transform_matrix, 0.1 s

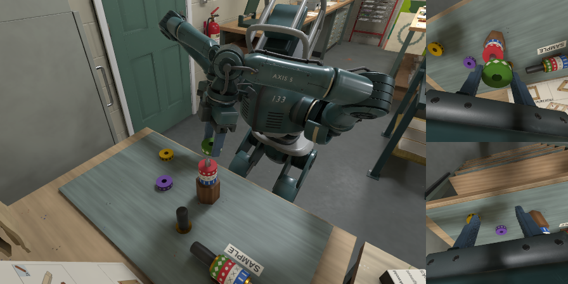R 312 -83 1014, 26 3 -97, -11 99 0, 66. L 473 69 1080, 15 -9 -98, 48 88 0, 51. Base. Camera 820 386 1456, -59 -53 -62, -67 74 0
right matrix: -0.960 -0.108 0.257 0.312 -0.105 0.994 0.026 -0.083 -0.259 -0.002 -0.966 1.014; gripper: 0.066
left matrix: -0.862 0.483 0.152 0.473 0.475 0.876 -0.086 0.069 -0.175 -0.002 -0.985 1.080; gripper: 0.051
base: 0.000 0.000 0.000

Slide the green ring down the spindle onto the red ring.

right matrix: -0.960 -0.108 0.257 0.313 -0.105 0.994 0.026 -0.083 -0.258 -0.002 -0.966 1.014
left matrix: -0.873 0.462 0.157 0.474 0.453 0.887 -0.092 0.056 -0.182 -0.009 -0.983 1.064; gripper: 0.045
